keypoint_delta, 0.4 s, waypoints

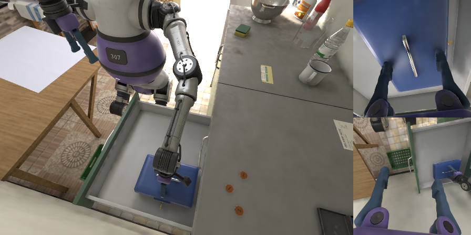R -301 326 480, 11 99 -1, 77 -9 -64, 100. L -17 695 170, 0 100 0, -25 0 -97, 100. Camera 790, 3 82 57, 100 -3 0

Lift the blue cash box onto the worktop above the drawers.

R521551514545504515490492468 L495510530484500505516500495
